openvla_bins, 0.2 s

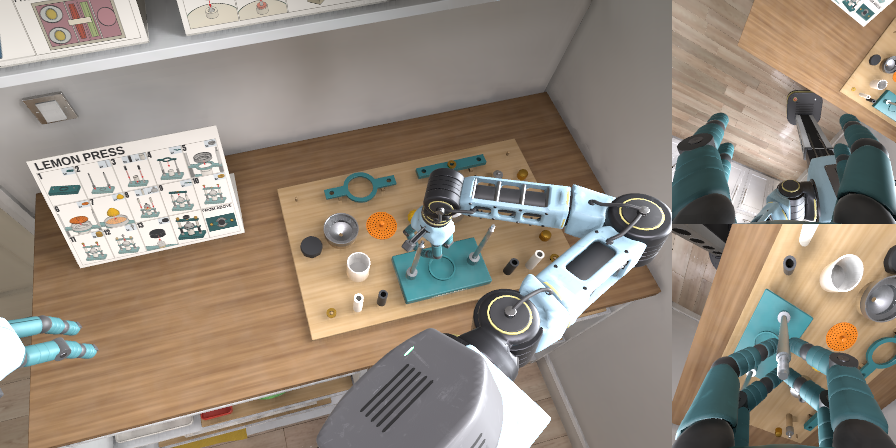R 197 44 1104, 1 46 89, -72 -62 32, 6, tips 18 -11 130, 19 11 130, -19 5 128, -19 -6 128. L -347 174 562, 0 46 89, 72 -61 32, 112, tips 19 66 131, 19 -66 131, -19 -66 131, -19 66 131. Base. Camera 2047, 0 -46 -89

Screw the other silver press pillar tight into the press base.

130 134 125 128 168 209 0 128 129 127 128 127 127 128 127 127 128 129 127 128 128 128 128 128 128 255 128 128 128 128 128 128 128 128 128 128 128 128 128 128 128
